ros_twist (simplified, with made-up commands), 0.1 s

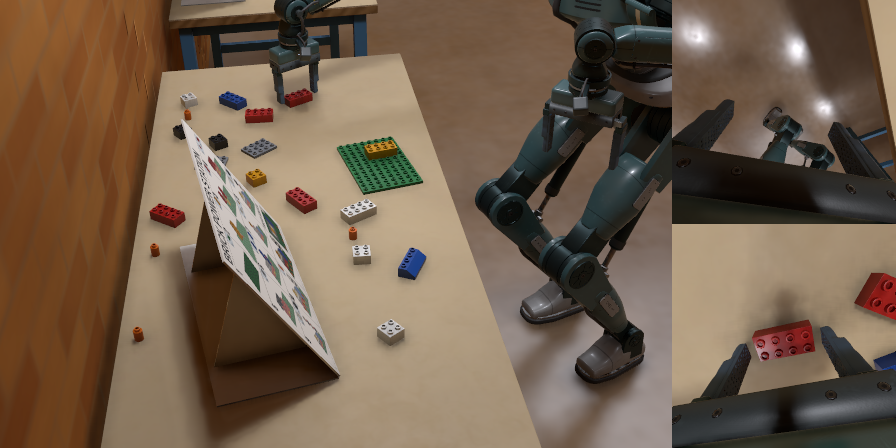R 619 -351 24, 0 0 -100, 98 17 0, 82. L 371 379 169, 0 1 -100, 51 -86 -1, 110. Base. Camera 1274 1438 977, -31 -76 -58, -91 41 -4

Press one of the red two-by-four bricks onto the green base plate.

right_twist: {linear: {x: 0.000, y: 0.000, z: 0.000}, angular: {x: 0.00, y: 0.00, z: 0.00}}
right_gripper: {position: 0.082}
left_twist: {linear: {x: 0.000, y: 0.000, z: 0.000}, angular: {x: 0.00, y: 0.00, z: 0.00}}
left_gripper: {position: 0.110}
cmd_vel: {linear: {x: 0.000, y: 0.000}, angular: {z: 0.00}}
